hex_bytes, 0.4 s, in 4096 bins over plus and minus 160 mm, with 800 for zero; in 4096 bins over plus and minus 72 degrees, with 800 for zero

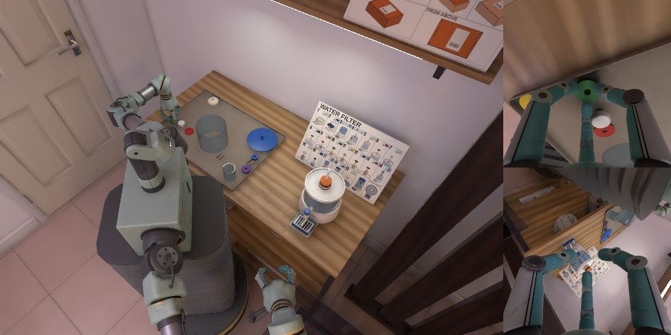R 52 969 308, -8 64 76, -6 -77 64, 40, tips 0 -28 147, 24 14 147, -24 14 147. L -438 1240 1231, 0 100 0, 50 0 86, 29, tips 0 22 147, 20 -11 147, -20 -12 147. Base. Camera 1268, -1 81 59, 100 2 0

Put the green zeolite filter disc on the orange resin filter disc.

7FE7F97FC800800800B788008008008008008008008008007F6801798800800800E878007737B974386279E8B186F79E800800800
